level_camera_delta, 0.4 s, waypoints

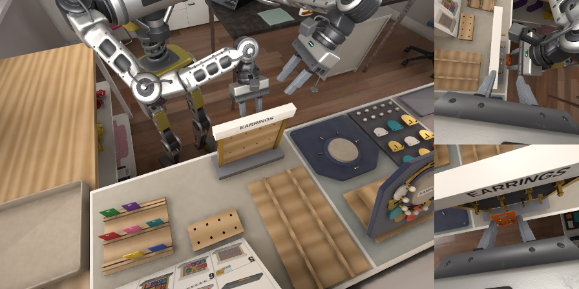R 99 507 441, 14 91 -40, -94 0 -34, 41. L 175 366 438, -49 87 -11, -21 0 98, 45. Base. Camera 1491, -2 83 55, 100 3 0

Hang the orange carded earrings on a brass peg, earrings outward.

R505502484499501499498 B500500500
